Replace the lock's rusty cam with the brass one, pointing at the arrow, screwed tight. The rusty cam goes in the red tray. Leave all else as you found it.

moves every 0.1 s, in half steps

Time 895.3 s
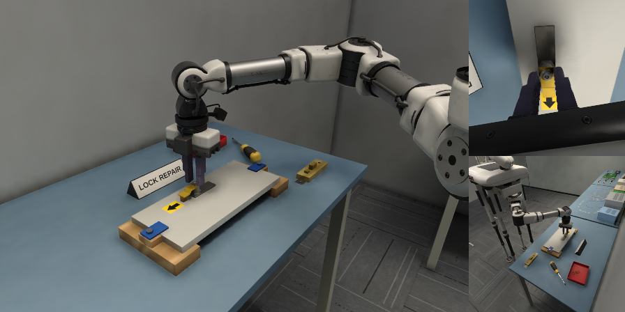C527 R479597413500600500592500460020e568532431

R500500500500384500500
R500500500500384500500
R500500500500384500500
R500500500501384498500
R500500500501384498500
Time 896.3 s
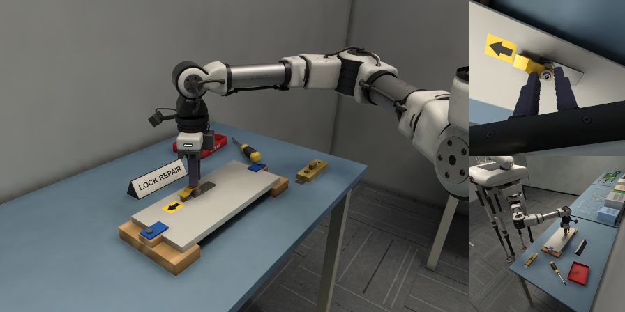C527 R479597413500600500500500600020e568538431

R500500500500462500500
R500500500500486500500
R500500500500498500497
hold
R500500500500500500497
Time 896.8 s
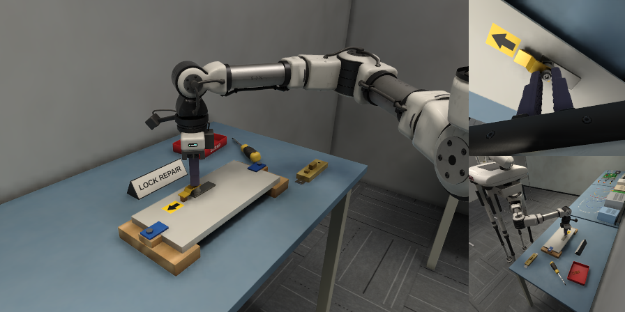C527 R479597413500600500489500599011e568538431

hold
R500500500500500500497
hold
hold
R500500500500528500500
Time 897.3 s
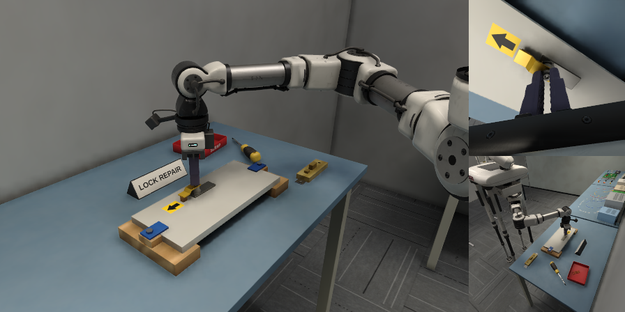C527 R479597413500600500490500600009e568538431

R500500500500558500500
R500500500500586500500
R500500500499604502500
R500500500499614502500e500498500
R500502500500616500500
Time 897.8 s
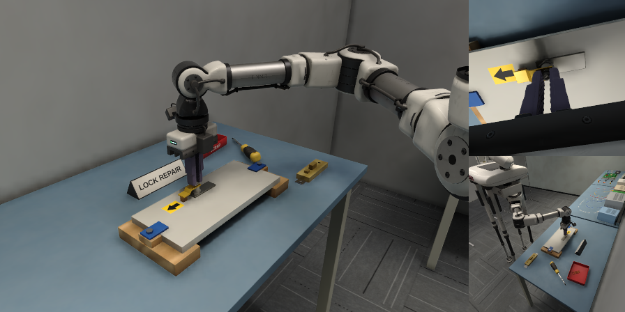C527 R479597413500600500569500573009e568536431

R500500500500616500500
R500500500499616502500
R500502500499616502500
R500502500500616500500
R500502500500616500500
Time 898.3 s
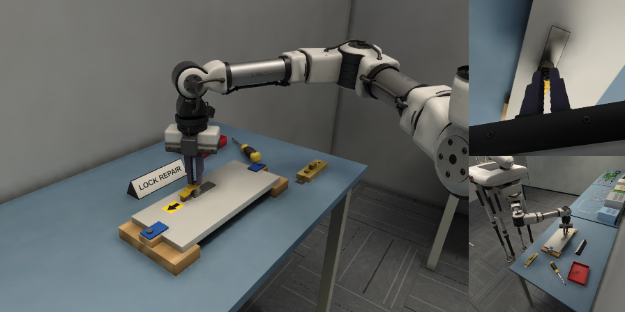C527 R479597413500600500597500478009e568533431

R500500500499616502500
R500502500499616502500
R500502500500616500500
R500502500500616500500
R500502500500616500500
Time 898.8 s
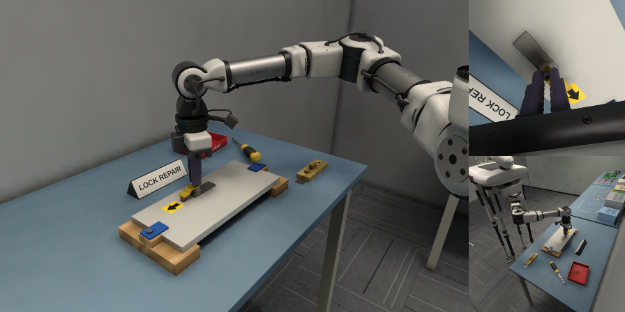C527 R480597413500600500540500408009e568530430

R500502500500616500500e499488497
R500502500500618500500
R500502500500618500500
R500502500500616500500
R500502500500616500500
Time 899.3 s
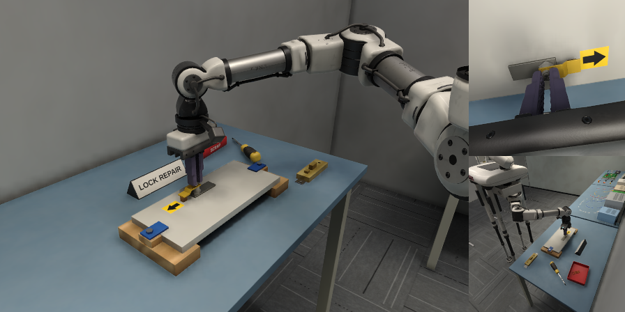C527 R479597413500600500441500420009e567525429

R500502500500616500500
R500502500500616500500e496484495
R500502500500616500500
R500502500500616500500
R500502500500616500500
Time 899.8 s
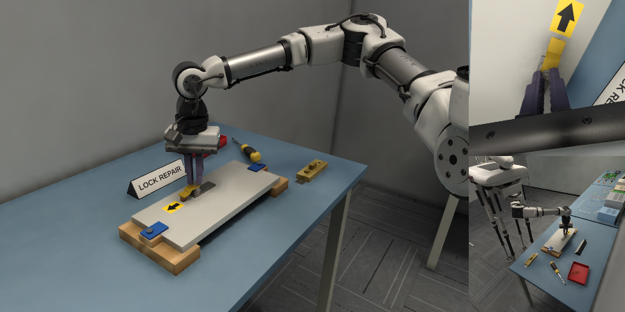C527 R479597413500600500402500521009e567520428

R502502501500616500500
R502502501500614500506
R502502501500598500500
R502502501500574500511
R502502501500542500500e499494497
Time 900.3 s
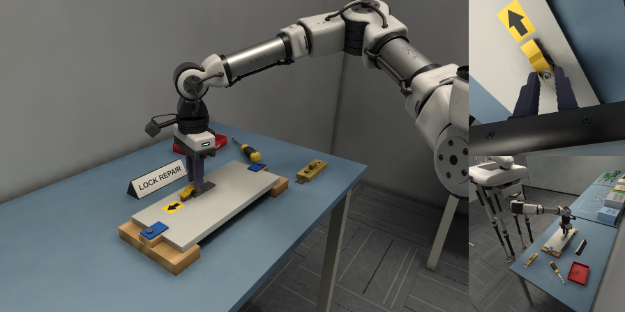C527 R480597413500600500450500587020e566514425

R498498499500512500500
R498498499500476500500
R500498500500446500500
R500500500500416500500
R500502500500394500500
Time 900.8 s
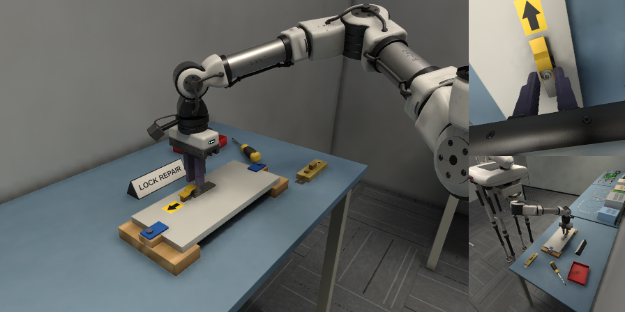C527 R480597413500600500419500559020e566516426

R500500500500386500500
R500500500500384500500
R500500500502384501500
R500500500502384501500
R500500500501384498500
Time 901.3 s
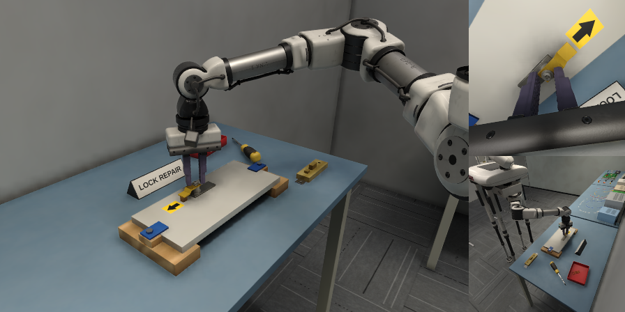C527 R480597413499600500408499460020e567522428

R500500500501384498500
R500502500500384500500
R500500500500384500500
R500500500500384500500
R500500500500384500500
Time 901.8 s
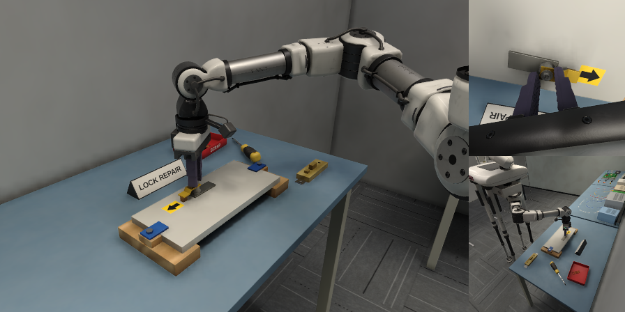C527 R479597413500600500488500401020e567527430

R500500500500384500500
R500500500500384500500
R500500500500384500500
R500500500500384500500
R500500500500384500500
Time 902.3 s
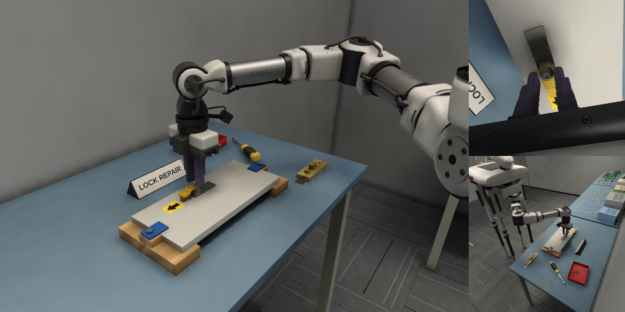C527 R480597413500600500580500440020e568532431

R500500500500382500500
R500500500501382498500
R500500500503384499500
R498500499500384500500
R500500500500384500500
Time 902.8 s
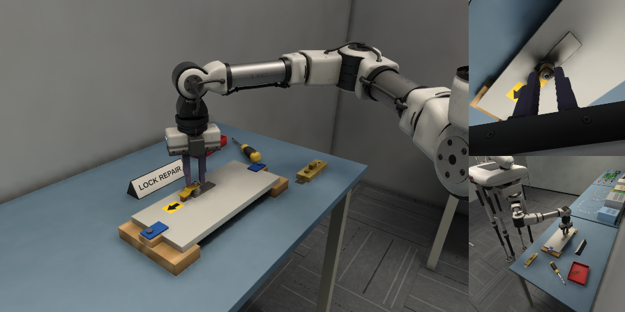C527 R479597413500600500592500539020e568535431

R499500502500384500500
R500500500500384500500
R500500500501384498500
R500500500501388498497
R500500500500404500500
